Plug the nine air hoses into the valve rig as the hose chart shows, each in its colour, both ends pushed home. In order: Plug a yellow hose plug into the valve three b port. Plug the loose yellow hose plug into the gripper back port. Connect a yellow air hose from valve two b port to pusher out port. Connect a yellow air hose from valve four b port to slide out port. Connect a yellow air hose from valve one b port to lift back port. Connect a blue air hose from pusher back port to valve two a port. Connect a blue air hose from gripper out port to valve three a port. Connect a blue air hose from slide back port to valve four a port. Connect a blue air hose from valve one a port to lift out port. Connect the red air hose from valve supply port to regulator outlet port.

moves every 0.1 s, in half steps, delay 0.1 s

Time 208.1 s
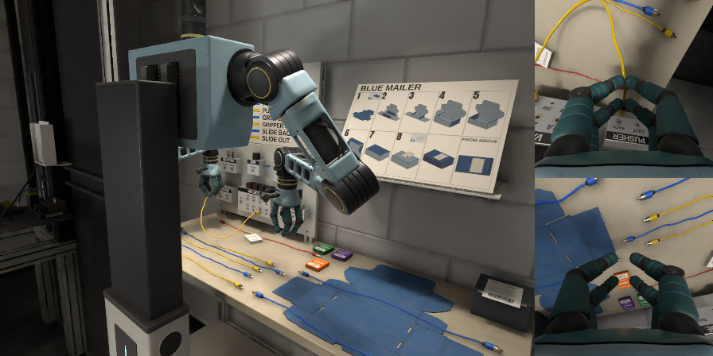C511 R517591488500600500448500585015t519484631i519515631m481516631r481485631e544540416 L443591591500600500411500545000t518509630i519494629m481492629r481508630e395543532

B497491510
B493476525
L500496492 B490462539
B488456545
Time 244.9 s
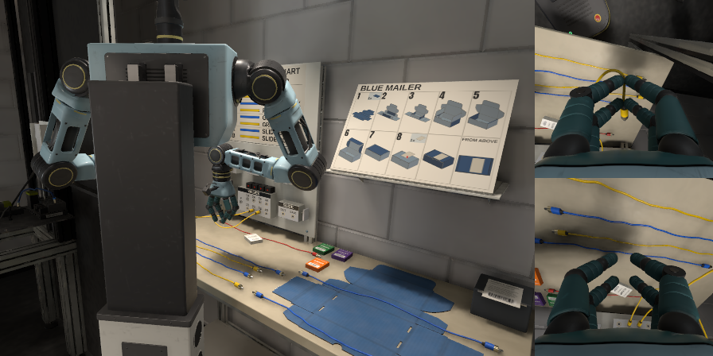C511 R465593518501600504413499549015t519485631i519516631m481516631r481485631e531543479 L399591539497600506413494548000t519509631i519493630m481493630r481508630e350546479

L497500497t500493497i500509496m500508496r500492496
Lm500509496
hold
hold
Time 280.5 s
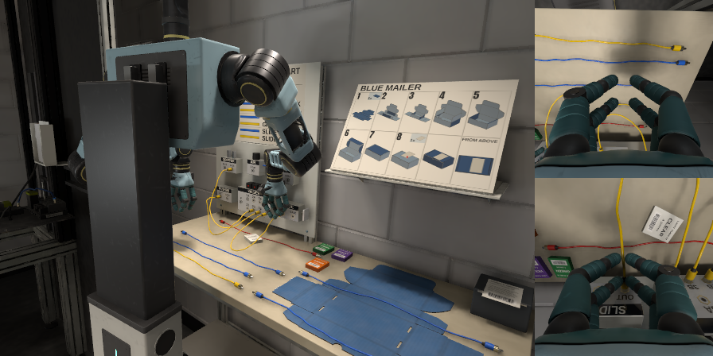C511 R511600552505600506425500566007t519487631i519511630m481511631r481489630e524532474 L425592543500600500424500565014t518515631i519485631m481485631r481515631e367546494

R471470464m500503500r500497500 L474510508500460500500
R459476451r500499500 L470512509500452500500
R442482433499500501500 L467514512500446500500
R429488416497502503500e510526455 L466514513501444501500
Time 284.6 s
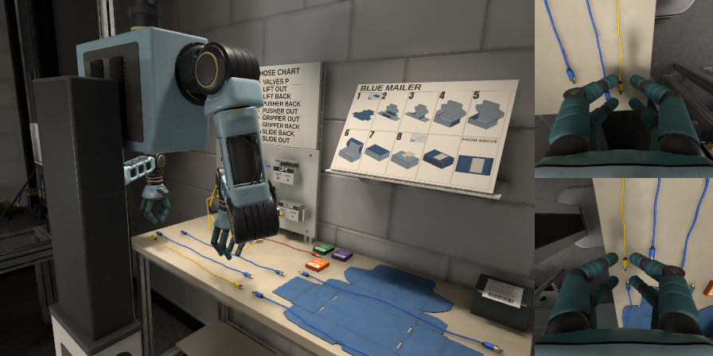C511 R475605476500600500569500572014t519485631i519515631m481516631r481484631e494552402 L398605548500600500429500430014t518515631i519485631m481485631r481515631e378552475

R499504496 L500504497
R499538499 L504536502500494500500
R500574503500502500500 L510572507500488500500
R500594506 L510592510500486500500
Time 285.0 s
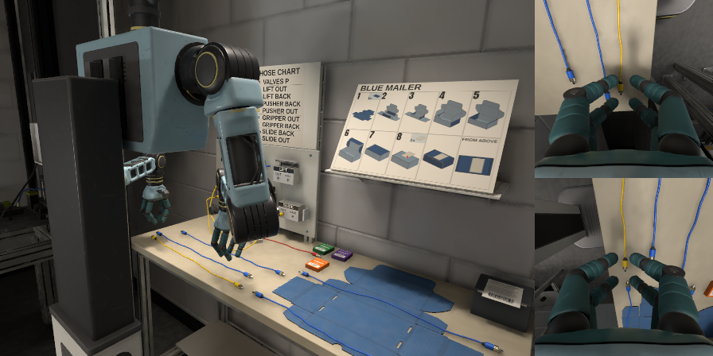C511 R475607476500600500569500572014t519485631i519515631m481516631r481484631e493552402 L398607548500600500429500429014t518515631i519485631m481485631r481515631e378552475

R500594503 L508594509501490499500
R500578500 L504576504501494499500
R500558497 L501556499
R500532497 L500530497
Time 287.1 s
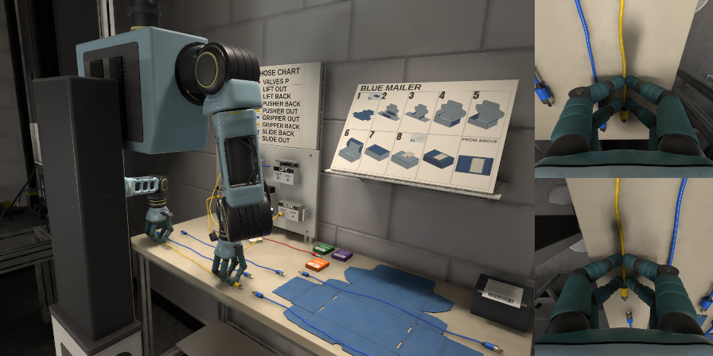C511 R474627477500600500570500571000t519492629i519506628m481508629r481492629e491553405 L399627550500600500433500426000t519508629i519494628m481492629r481508629e381553478

Ri500484491 Lt500489495i500517491r500481490
R500502500 L500502500
R500500500 L500500500
R500498500 L500498500
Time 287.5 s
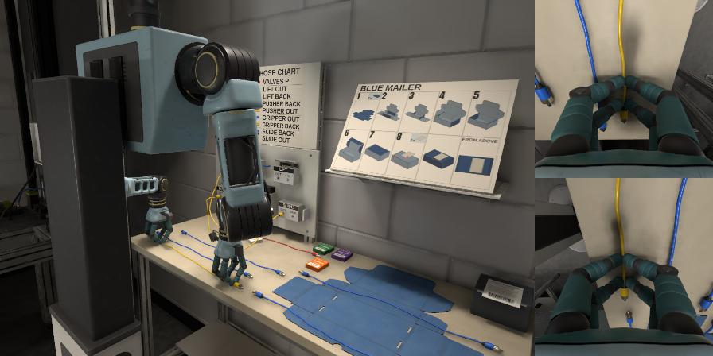C511 R474627477500600500570500571000t519492629i519505628m481508629r481492629e491553405 L399627550500600500433500426000t519508629i519494628m481492629r481508629e381553478

L500496500
R499496499t500508497i500489495m500486494r500513494 L500494500t500488495
R499494499t500503500i500496499m500493498r500506498 L500492500
R499478496 L500478497m500519490
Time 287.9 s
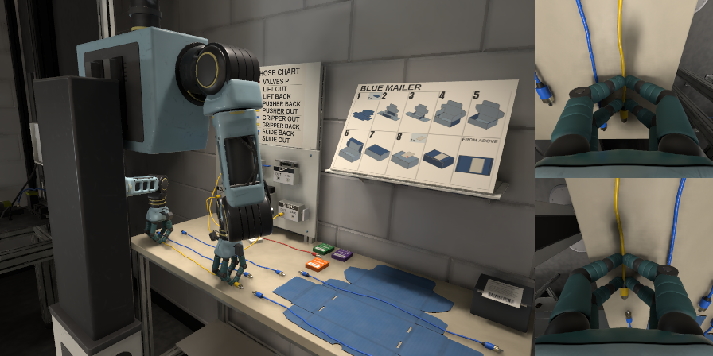C511 R474627477500600500570500571000t519492629i519506628m481508629r481492629e491553405 L399627550500600500433500426000t518507629i519494629m481492629r481508629e381553478

R500458497t500504499i500495498r500507497 L500460497t500488494i500518490r500480490
R499430499t500505498i500494497m500492497r500508497 L500432497m500520490
R499406499t500506497i500492496m500490496r500511496 L500410497
R496382501499494499500t500508497i500489495m500487495r500513495e516498502 L502388493500504500500
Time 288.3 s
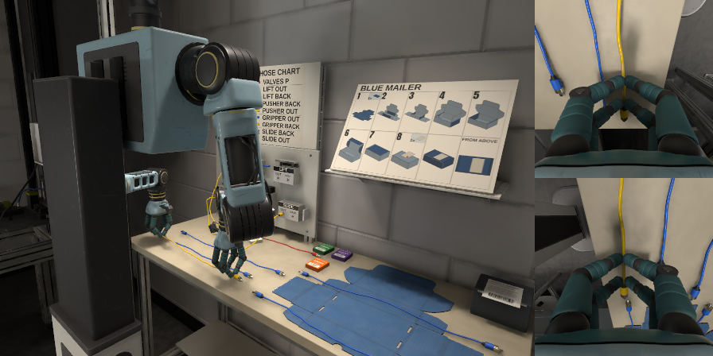C511 R474618477500600500570500571000t519492630i519506629m481508630r481491630e491553403 L399618550501600500432501426000t518507629i519494629m481492629r481508630e380552477

R493366507499484499500t500509496i500487494m500485493r500515493 L506372489500512500500r500480489e492498494
R483374517499462499500t500511495i500485492m500482491r500518491 L515376478500532503500
R473396523499440499500t500513494i500482490m500480489r500520489 L525392468500554503500
R468426530497426497500t500513493i500481489m500479488r500521488 L529420461500570503500
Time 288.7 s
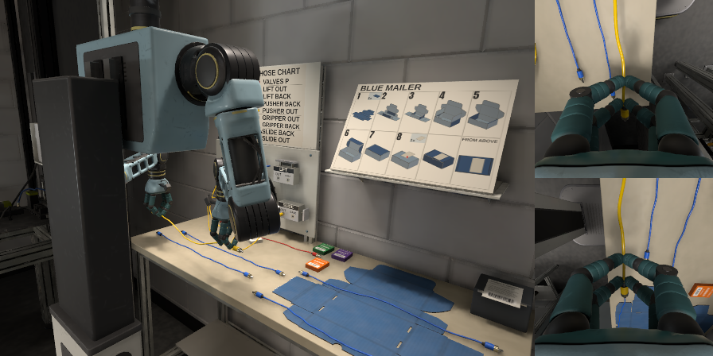C511 R472596479500600500559499581000t519493630i519506629m481508630r481492630e494552405 L401597548500600501424501435000t518507629i519494629m481492630r481508630e378552475

R467448532497420497500 L532444458501576501500
R468462530497420497500 L531460460501578501500
R471468528499422499500 L531468460500576500500
R475472523499428499500 L526472464500570500500
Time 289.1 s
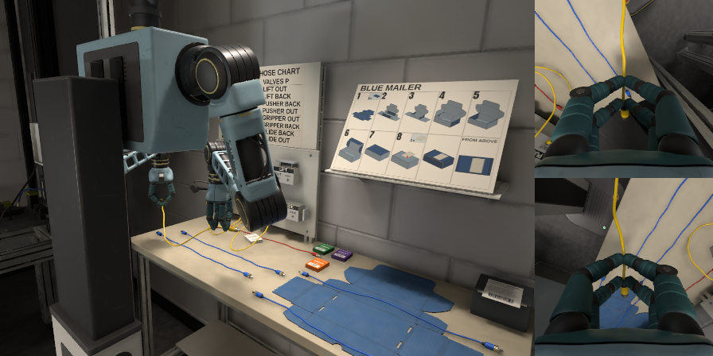C511 R466587485503600500515500599000t519494629i519506629m481508630r481492630e497551417 L407587541499600503403500475000t519507629i519494629m481492630r481508630e370550475

R481476521500438500500 L523476469500560500500
R487484512500460500500 L516484479500540500500
R494490506500480500500
R499496499t500512495i500483491m500481490r500519490 L503496494t500492497i500513494m500515493r500485493
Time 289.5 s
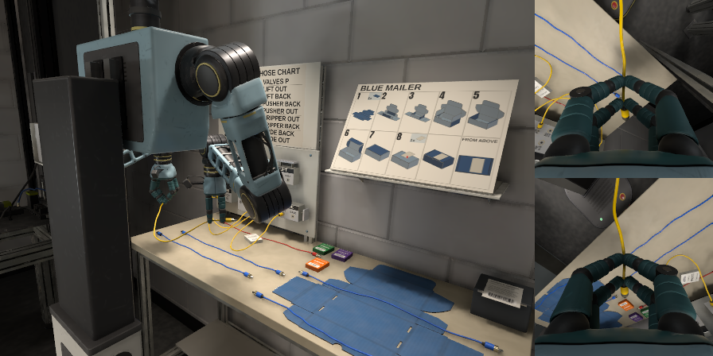C511 R463583488503600500481500598000t519494629i519505629m481508630r481492630e500549425 L411583537500600504400500508000t519507629i519494629m481492630r481508630e364548478

Rt500507497i500490495m500488494r500513494 Lt500496499i500506498m500508497r500492497
Rt500504498i500494497m500492496r500509496
Rt500505498
Ri500493497 Li500507497r500491496
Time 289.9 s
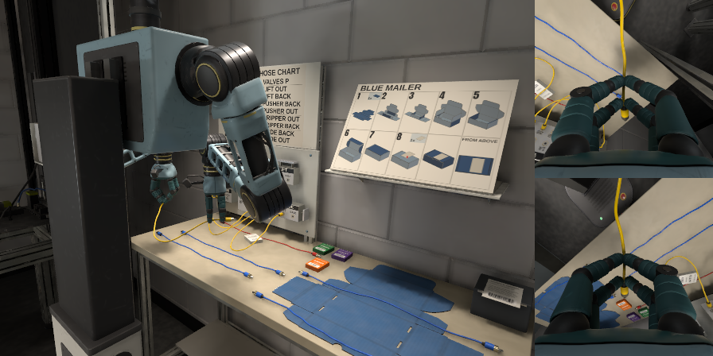C511 R463583488503600500479500598000t519493630i519506629m481508630r481492630e500549426 L411583537501600503400500509000t519507630i519494629m481492630r481508630e363548478

hold
L500500497500502500500
Lt500495498m500509496
Li500508497r500490496
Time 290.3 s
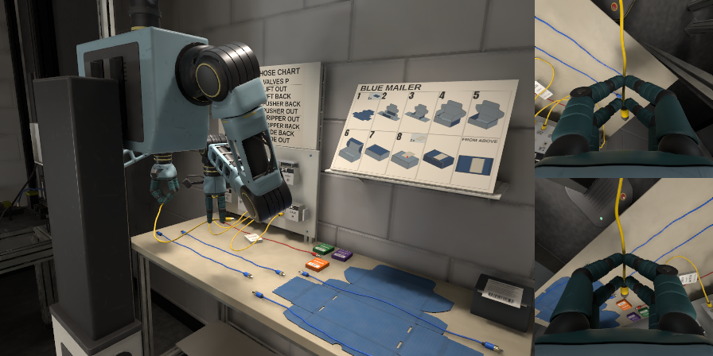C511 R463583488503600500479500598000t519493630i519506629m481508630r481492630e500549425 L411583537501600503400500509000t519507630i519494629m481492630r481508630e363548478

hold
hold
hold
hold
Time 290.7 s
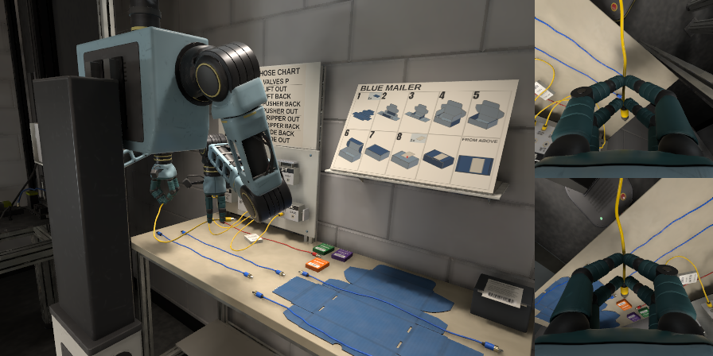C511 R463583488503600500480500598000t519493630i519506629m481508630r481492630e500549425 L411583537501600503400500509000t519507630i519494630m481492630r481508630e363547478

Lr500491496
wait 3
B502499500
B503499500
B505499500
B506498500
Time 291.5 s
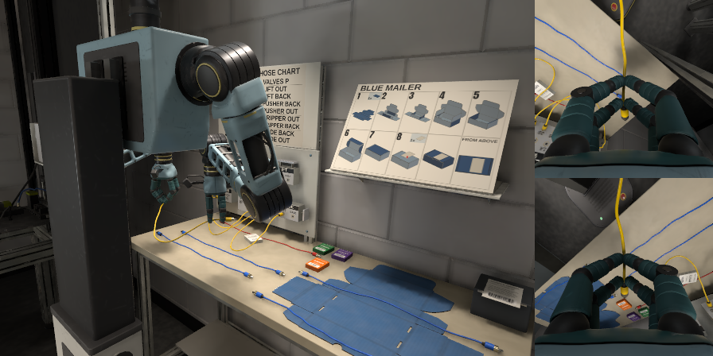C511 R464583488503600500480500598000t519493630i519506629m481508630r481492630e501549426 L411583537501600503400500509000t519507630i519494630m481492630r481508630e364547479

B507497500
B508497499
B509497499
L500498497 B510497500
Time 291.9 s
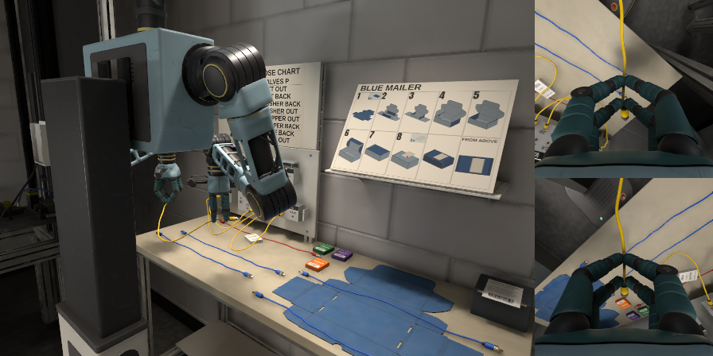C511 R466583490503600500480500598000t519493630i519506629m481508630r481492630e503549427 L414583539501600503400500510000t519507630i519494630m481492630r481508630e367547480

B510497500
B510497499
B509497499
B509497500
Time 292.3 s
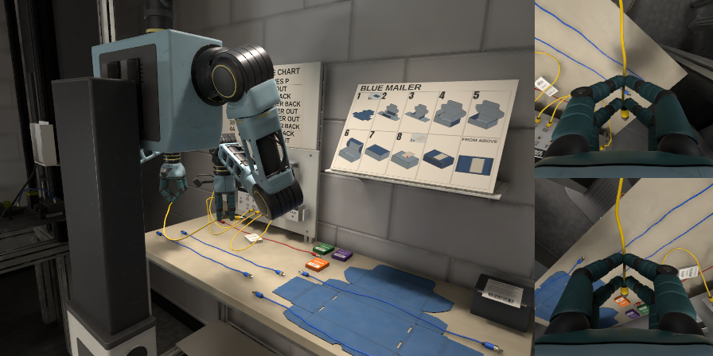C511 R470583493503600500480500598000t519493630i519506629m481508630r481492630e507549430 L418583541501600503400500510000t519507630i519494630m481492630r481508630e370547483

B509497500
B508497500
B507497500
B505498500
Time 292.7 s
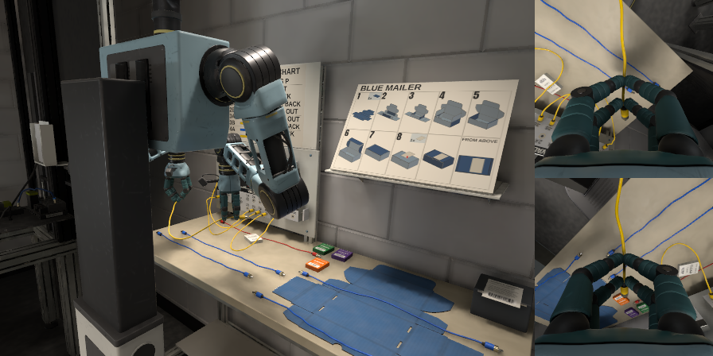C511 R474583494503600500480500598000t519493630i519506629m481508630r481492630e511549431 L421583543501600503400500510000t519507630i519494630m481492630r481508630e374547485

B504499499
B503499499
hold
B501500500
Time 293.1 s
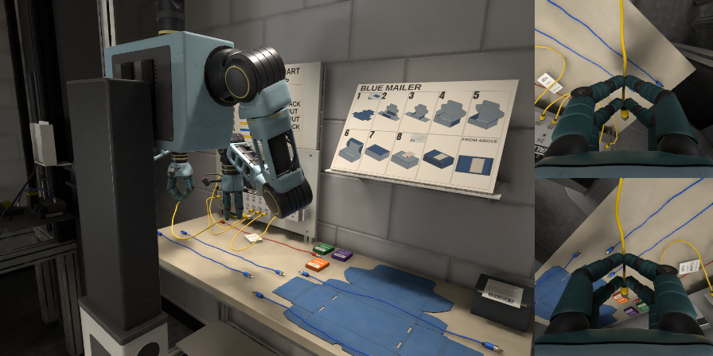C511 R476583495503600500480500598000t519493630i519506629m481508630r481492630e512549432 L423583544501600503400500510000t519507630i519494630m481492630r481508630e376547486

B502499500
B504498500
B506498500
B508498500
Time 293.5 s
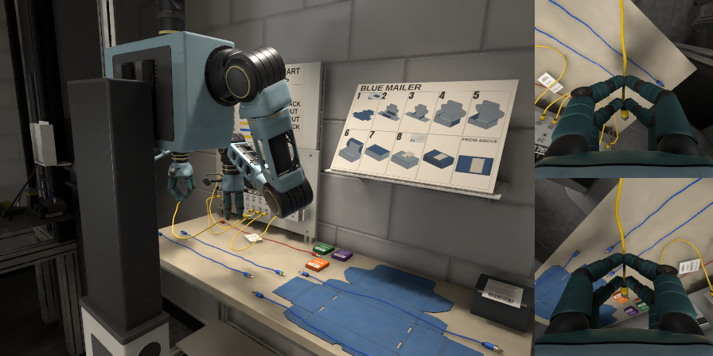C511 R476583496503600500480500598000t519493630i519506629m481508630r481492630e513549433 L424583544501600503400500510000t519507630i519494630m481492630r481508630e377547486

B509497500
B510497500
B509497499
B508497499
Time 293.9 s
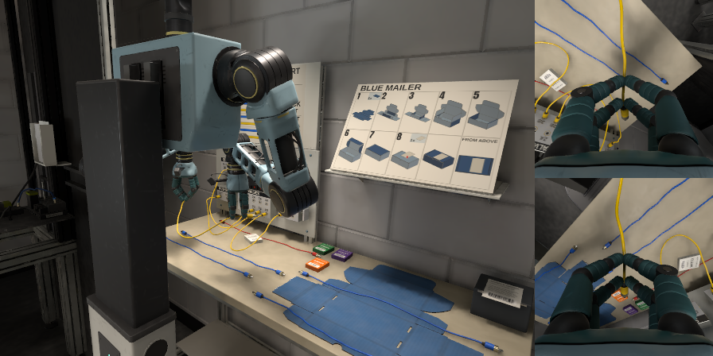C511 R480583498503600500480500598000t519493630i519506629m481508630r481492630e517549435 L428583547501600503400500510000t519507630i519494630m481492630r481508630e380547488

B507497500
B506498500
B504499500
hold
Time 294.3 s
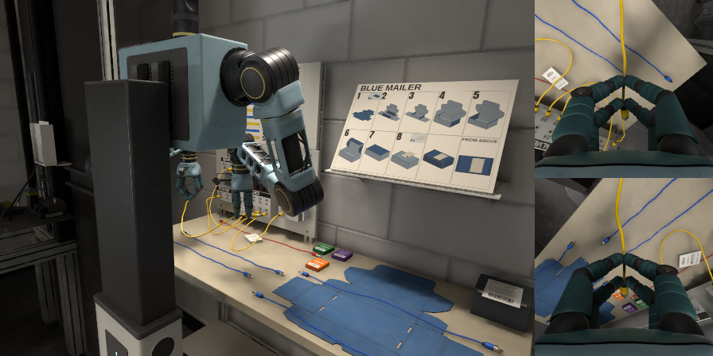C511 R483583499503600500480500598000t519493630i519506629m481508630r481492630e519549436 L431583548501600503401500510000t519507630i519494630m481492630r481508630e383547490

hold
hold
hold
hold
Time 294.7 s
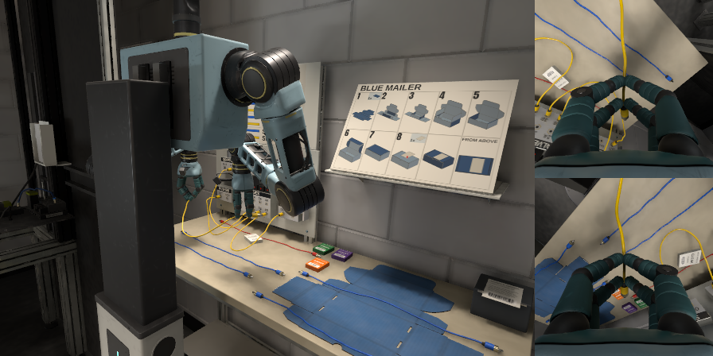C511 R483583500503600500480500598000t519493630i519506629m481508630r481492630e520549437 L431583549501600503401500510000t519507630i519494630m481492630r481508630e383547490

hold
hold
R505504517500478500500 L518508502500520500500
R509508538501456499500 L538518505503540500500
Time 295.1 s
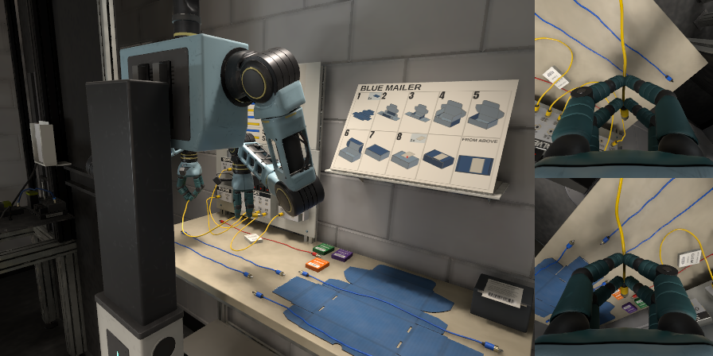C511 R483583500503600500480500598000t519493630i519506629m481508630r481492630e520549437 L431583549501600503401500510000t519507630i519494630m481492630r481508630e383547490

R517512561501436499500 L558528511503560500500
R525508576503426497500t500507497i500491496m500488495r500511495 L569536517503568500500t500493497i500510495m500512495r500489495
R539486587504426496500t500508496i500488495m500486494r500514494 L580548532503570497500t500492496i500512494m500514493r500486493
R550458596507434496500t500510495i500486493m500484492r500516492 L588560546506562494500t500490495i500514492m500516492r500484492e536508567
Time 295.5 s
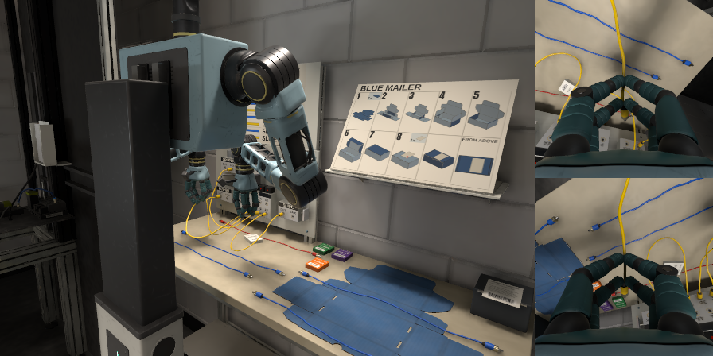C511 R486585509504600501449501586000t519493630i519506629m481508630r481492630e523544445 L440587551501600504408499540000t519507630i519494630m481492630r481507630e383548499

R558422593510456493500t500511495i500484492m500482491r500518491 L587568563510542490500t500489494i500516491m500518490r500482490e552510558
R564402585512476492500t500513494i500482490m500480489r500520489 L584572574512524489500t500488494i500518490m500520489r500480489e562512548
R567408577510492493500t500514493i500481489m500479488r500521488 L577558578510510490500t500487493i500519489m500521488r500479488
R566430572507498496500t500509496i500487494m500485493r500515493 L570538574509502492500t500487494
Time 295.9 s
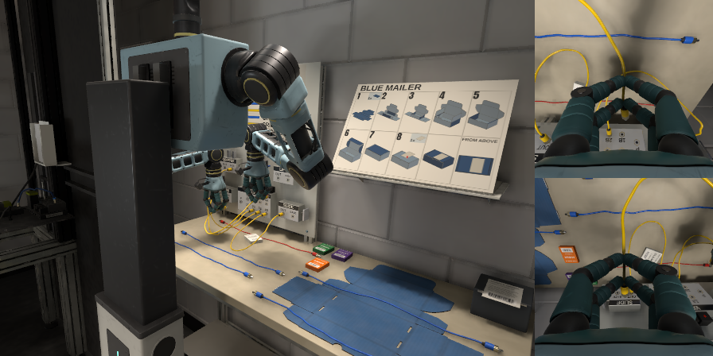C511 R496574526507600507425500566000t519493630i519505629m481508630r481492630e528535457 L455600561506600507424500565000t519507629i519495629m481492630r481507630e392549510

R559460565504500496500t500511494i500485492m500483491r500517491 L561516564
R550482552t500512494i500483491m500481490r500519490 L548504551
R530494532t500514493i500481489m500478488r500521488 L529498530
hold
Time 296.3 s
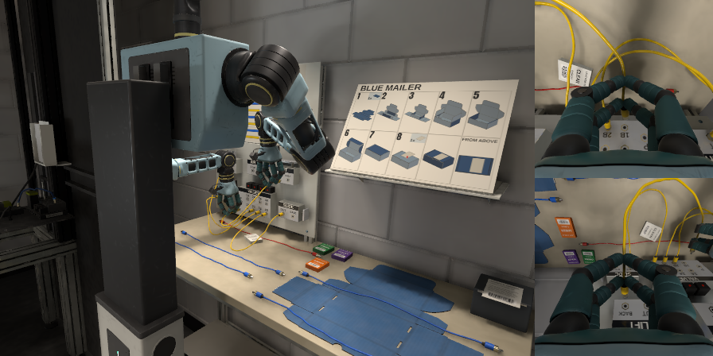C511 R506565539509599510424500565000t519493630i519505629m481508630r481492630e530527464 L466605574509599510424500565000t519506630i519495629m481492630r481507630e403549519

Rt500510495i500487493m500484492r500516492 Lt500490495i500516492m500518491r500483491
Rt500506498i500493497m500491496r500509496 Lt500494498i500509496m500511495r500489495
Rt500504499i500496499m500494498r500506498 Lt500496498i500507497m500509496r500492496
hold
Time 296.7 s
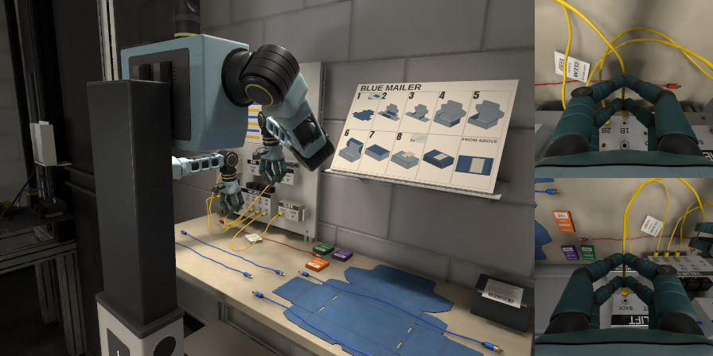C511 R508565541509599510424500565000t519493630i519506629m481508630r481492630e530526465 L468605576509599510424500565000t519506630i519495630m481492630r481507630e404549520

Rt500505498i500494498m500492497r500508497 Lt500495498r500491496
hold
hold
hold
